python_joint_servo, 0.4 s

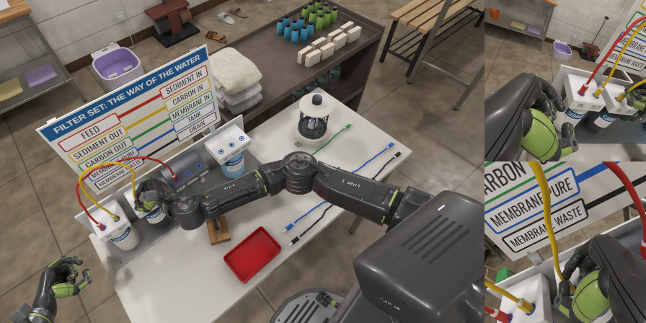R joints 84 -7 -87 61 20 -63 147, 674 166 196, 57 65 -51, 75 -66 1, 0, tips 18 35 105, 19 51 107, 6 45 63, -10 43 56, -22 42 51. L joints 76 60 -69 56 138 -59 1, 607 357 204, 1 -86 -51, -100 -1 0, 8, tips 17 -31 106, 18 -64 108, 7 -43 74, -10 -41 66, -22 -39 60. Torso joints 357. Base. Camera 132 219 947, 43 -38 -82, -73 -68 -7
right.servo_j([1.461, -0.120, -1.518, 1.062, 0.341, -1.097, 2.566])
right.gripper.move(0.000)
right.move_thumb(0.018, 0.035, 0.105)
right.move_index(0.019, 0.051, 0.107)
right.move_middle(0.006, 0.045, 0.063)
right.move_ring(-0.010, 0.043, 0.056)
right.move_little(-0.022, 0.042, 0.051)
left.servo_j([1.322, 1.040, -1.197, 0.979, 2.404, -1.025, 0.011])
left.gripper.move(0.008)
left.move_thumb(0.017, -0.031, 0.106)
left.move_index(0.018, -0.064, 0.108)
left.move_middle(0.007, -0.043, 0.074)
left.move_ring(-0.010, -0.041, 0.066)
left.move_little(-0.022, -0.039, 0.060)
torso.move(0.357)
base.move(0.000, 0.000, 0.000)

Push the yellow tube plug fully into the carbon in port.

right.servo_j([1.475, -0.116, -1.495, 1.080, 0.360, -1.127, 2.539])
right.move_thumb(0.021, 0.060, 0.090)
right.move_index(0.025, 0.027, 0.088)
right.move_ring(-0.011, 0.043, 0.055)
right.move_little(-0.021, 0.042, 0.051)
left.servo_j([1.324, 1.045, -1.197, 0.988, 2.403, -1.022, 0.016])
left.move_thumb(0.017, -0.030, 0.106)
left.move_index(0.017, -0.063, 0.108)
left.move_middle(0.006, -0.043, 0.075)
left.move_little(-0.021, -0.039, 0.060)
